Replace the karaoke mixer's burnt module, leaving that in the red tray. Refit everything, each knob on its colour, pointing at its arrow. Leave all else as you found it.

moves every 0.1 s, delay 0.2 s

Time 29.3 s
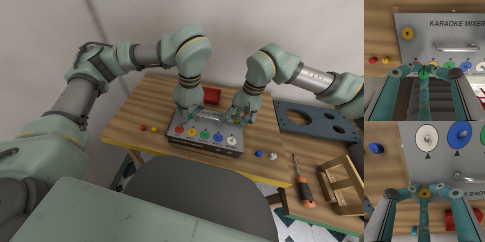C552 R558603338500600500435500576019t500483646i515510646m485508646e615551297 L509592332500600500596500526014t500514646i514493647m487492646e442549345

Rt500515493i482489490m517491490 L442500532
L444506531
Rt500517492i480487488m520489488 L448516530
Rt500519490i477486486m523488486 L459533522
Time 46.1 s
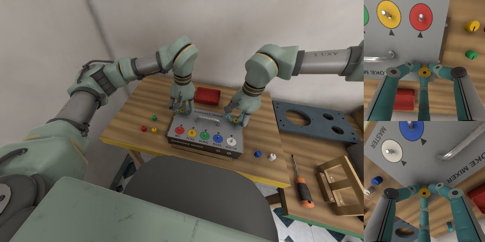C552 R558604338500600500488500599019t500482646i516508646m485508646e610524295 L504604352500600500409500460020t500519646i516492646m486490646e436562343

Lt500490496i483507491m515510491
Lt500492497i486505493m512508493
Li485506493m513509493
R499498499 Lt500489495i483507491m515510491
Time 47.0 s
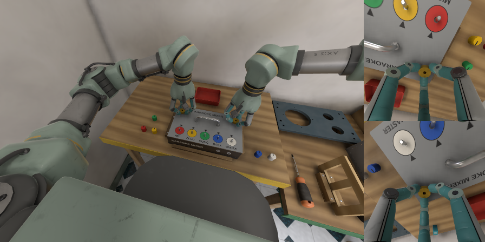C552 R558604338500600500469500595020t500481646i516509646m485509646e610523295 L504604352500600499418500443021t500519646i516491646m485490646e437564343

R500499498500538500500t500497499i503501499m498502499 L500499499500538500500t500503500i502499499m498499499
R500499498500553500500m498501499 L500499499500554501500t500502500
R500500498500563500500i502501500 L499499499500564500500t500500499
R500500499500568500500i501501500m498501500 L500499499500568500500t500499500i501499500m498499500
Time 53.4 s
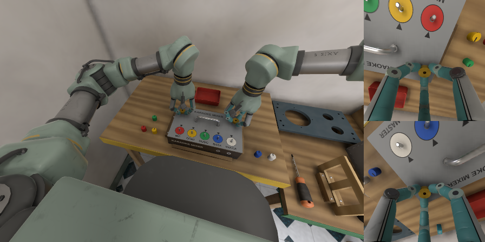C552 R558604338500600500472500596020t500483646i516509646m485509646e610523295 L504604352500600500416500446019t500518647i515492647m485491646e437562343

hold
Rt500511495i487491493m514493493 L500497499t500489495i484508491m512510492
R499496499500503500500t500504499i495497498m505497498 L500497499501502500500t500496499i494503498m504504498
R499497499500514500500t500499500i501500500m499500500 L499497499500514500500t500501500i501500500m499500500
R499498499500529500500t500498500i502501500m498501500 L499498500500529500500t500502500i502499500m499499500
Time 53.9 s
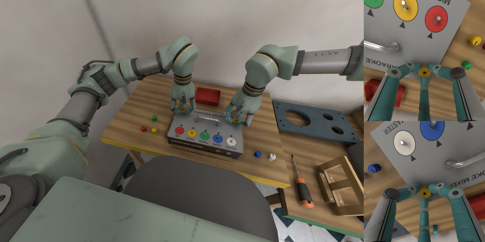C552 R558604338500600500469500595020t500483646i516509646m484509646e610523295 L504604352500600500418500443020t500518647i515492647m485491646e437562343

R500499499500546500500t500497499i503502499m498502499 L499499500500547500500t500503499i503499499m498498499e499491501
R500499499500559500500t500497499m498501499 L500499499500559500500t500504499i503499499m497497499
R500500499500566500500i502501500 L500499498500566500500m497498500
R500499499500569500500m498501500 L500498499500569500500t500501500i502499500
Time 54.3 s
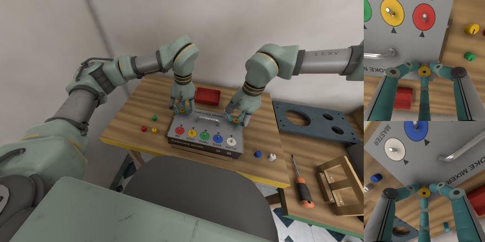C552 R558603338500600500497500600025t500479647i518510646m482510647e610523295 L504604352500600500405500469025t500521647i518490647m483490646e436560343

R500499499500569500500i501501501 L499499499500569500500i502499500
R500499498500569500500t500499501 L499499499500569500500i501499500
R500499498500569500500 L499499499500569500500
R500499499500570500500t500499500i501500500 L500498499500569500500
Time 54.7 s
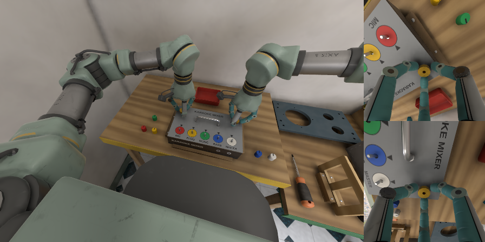C552 R558603338500600500570500571030t500477646i520511646m480511646e611526295 L504604352500600500412500548030t500524646i520489647m480488646e435553344

R500499499500570500500 L500498499500569500500m499500500
R500499499500570500500 L500498499500569500500
R500499499500569500500 L500499499500570500500
R499499499500569500500 L500499498500570500500
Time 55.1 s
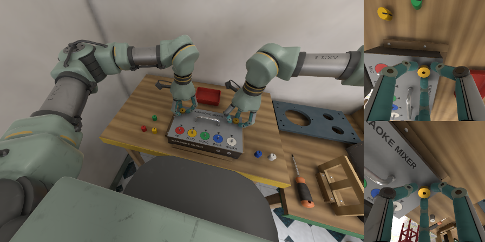C552 R558603338500600500600500495031t500476646i521512646m480511646e613529295 L504604352500600500476500597031t500524646i521488647m480488646e434547343

R499499499500569500500 L500499498500570500500
R499499498500570500500 L500498499500569500500
R500499499500570499500 L500498499500569500500
R500499499500569500500 L500498499500569500500
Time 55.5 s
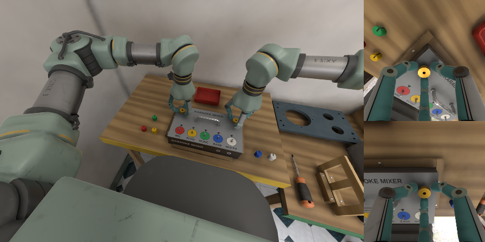C552 R558603338500600500563500423032t500476646i521512646m480511646e613532296 L504604352500600500557500582031t500523646i521488647m480488646e434541343

R500499499500569500500 L499499499500569500500
R500499499500569500500 L499499499500569500500
R500499499500570500500 L500499499500569500500
R500499499500570500500 L500499499500570500500
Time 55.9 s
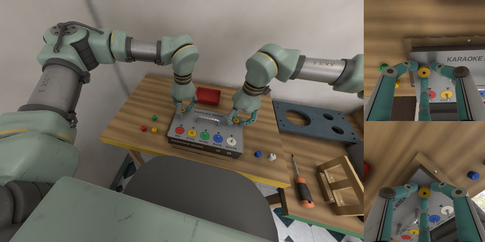C552 R558603338500600500485500401032t500476646i521512646m480511646e614536296 L504604352500600500599500513031t500523646i521488647m480488646e435536343

R500499499500570500500 L500498499500570500500e503492499
R499499499500569500500 L500498499500570500500
R499499499500569500500 L500499499500569500500
R500499499500569500500 L500499499500569500500
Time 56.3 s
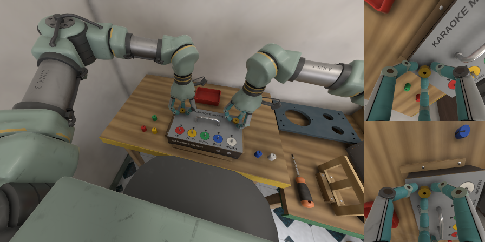C552 R558603338500600500416500446032t500476646i521512646m480511646e615541296 L504604352500600500576500435031t500523646i521488647m480488646e435532342

R500499498500569500500 L499499499500569500500
R500499498500568500500t500504500i497498500m503499500 L500498499500568500500t500496500i496502500m503501500
R499499499500560500500i496498500m503498500 L500498499500560500500
R499499499500548500500t500504500i496498500m503498500 L500499499500548500500t500496500i495502500m503502500
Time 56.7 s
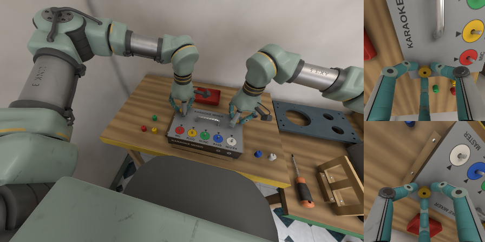C552 R558603338500600500403500526032t500476646i521512646m480511646e615546296 L504604352500600500502500400031t500523646i521488647m480488646e436529341

R500499499500530500500t500504500i496498500m503498500 L499499499500530500500t500501500i495502500m503502500
R500498499500512500500t500504500i496498500m504498500 L499499499500512500500t500501500i495503500m503502501
R500498499500490500500t500502499i497499499m502498499 L499499499500490500500i500501500m503502501
R500499499500472500500t500507496i489495494m509494495 L499499499500472500500t500497499i496503498m503501499
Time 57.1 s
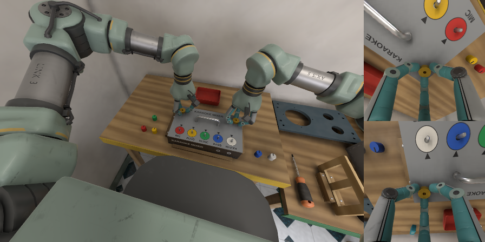C552 R558604338500600500434500575024t500480646i517510647m482510646e615551297 L504603352500600500447500415024t500520647i517490647m482490646e437526341

R500499499500453500500t500513494i483491490m516490491 L499499499500453500500t500491496i489507493m510505494
R500498499500441500500t500514493i482489489m518490489 L499499499500441500500t500488495i485508491m513508492
R500498499500433500500 L500498499500433500500t500490496i485507492m511508493
R500498499500431500500i484488490m518492490 L500498499500431500500
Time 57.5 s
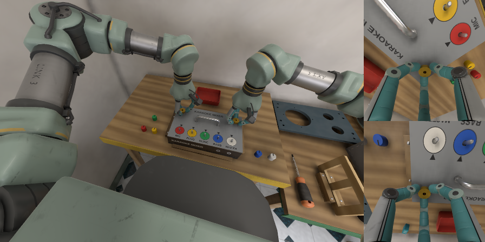C552 R558604338500600500420500560020t500482646i515510646m483508646e615549296 L504603352500600500465500406021t500520646i516492647m485490646e436527341

R499498499500431500500 L500498499501431500500t500489496i484507492m512509493
R499497499500431500500 L500498499501431500500t500488494i482509490m515510491
R499497499500431500500 L500498498501431500500t500486493i481510489m517510490
R499497499500430500500 L500498498500430500500t500488495i484508492m514509492
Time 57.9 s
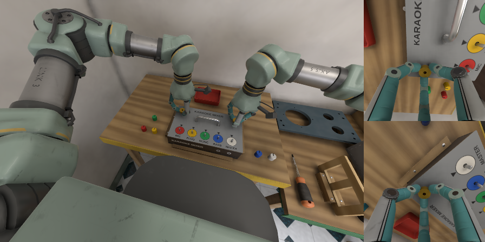C552 R558604338500600500402500482020t500482646i515510646m484508646e615543296 L504604352500600500545500411020t500519646i515492646m485491646e436530342

R499497499500430500500 L500498499500430500500t500488494i482509490m516510490e500516503
R499497499500430501500 L500498499500430500500t500487494i481510489m517511490
R500498499500431501500 L500498499500431500500
R500498499500431501500 L500498499501431500500
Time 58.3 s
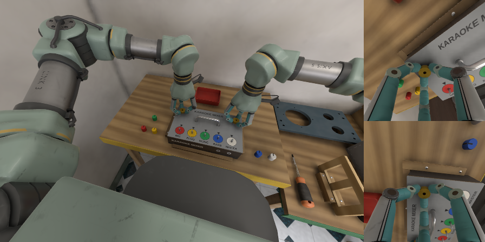C552 R558604338500600500447500415020t500482646i515509646m484508646e614538296 L504604352500600500596500473020t500518646i515491646m485490646e435534342

R499497499501431500500 L500498499501431500500
R499497499501430500500 L500498499501430500500
R499497499500430500500 L501498500500430500500
R500497499500430500500i484488490m518493491 L500498500500430500500
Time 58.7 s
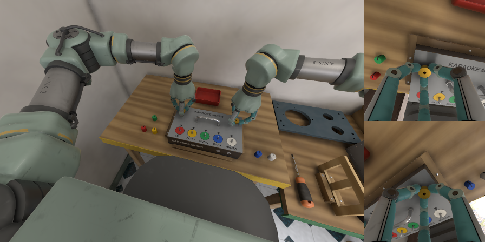C552 R558604338500600500528500404020t500482646i515509646m484508646e614534296 L504604352500600500584500554020t500518646i514491646m485490646e435539343

R500497499500431500500 L500498500500431500500
R500497499500431500500 L500497500501431500500
R500497499500431500500 L500498500501431500500
R500497499500430500500 L500498500501430500500
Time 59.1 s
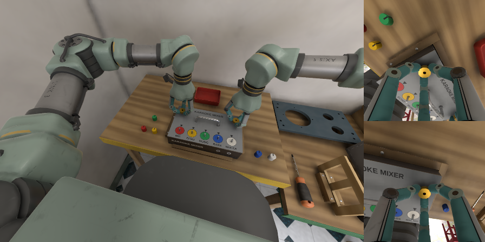C552 R558604338500600500590500457020t500482646i515509646m484509646e613530296 L504604352500600499516501599019t500518645i515491646m485490646e434544343

R500498499500430500500 L500498500501430500500
R500497499500430500500 L500497500501430500500
R500497499500431500500 L500497500501430500500
R500497499500431500500 L500498500500431500500
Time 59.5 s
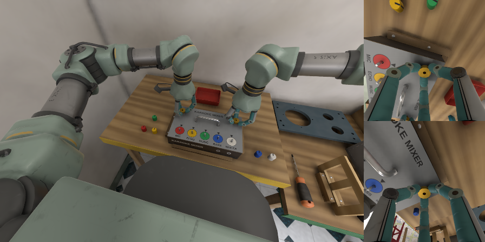C552 R558604338500600500592500538020t500482646i515509646m485509646e612527295 L504604352500600500437500578019t500518645i515491646m485490646e434550344

R500497499500431500500 L500498500500431500500e506521500
R500497499500432500500 L500498500500432500500i480509488m516511490
R500497499500440500500 L499498500501440500500
R499497499500451500500 L499497500501451500500
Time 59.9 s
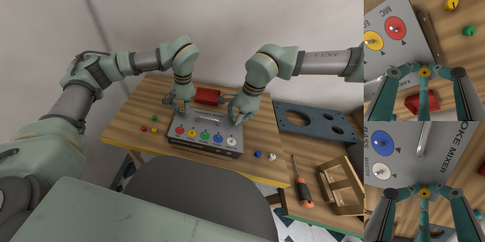C552 R558603338500600500534500594020t500482646i516509646m485509646e611524295 L504603352500600499400500506019t500518646i515492646m485490646e435556344

R499497499500470500500 L499497500501470500500
hold
R500497499500496500500 L499498499500496500500
hold
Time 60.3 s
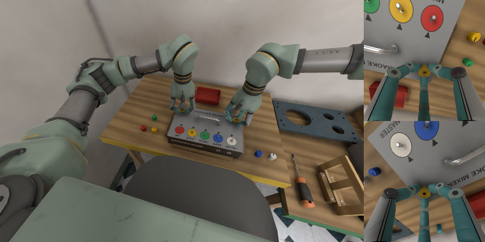C552 R558603338500600500472500596020t500482646i516509646m485509646e610522295 L504603352500600500416500446019t500518646i515491646m485490646e436561343

hold
Rt500510496i487491493m513493493 L499497500t500490496i484507492m512508493
R499497499500503500500t500503499i495497498m505498498 L499497500500503500500t500497499i494503498m504503498
R500497499500515500500t500499500i501500500m499500500 L500497499500515500500t500501500i501500500m499500500
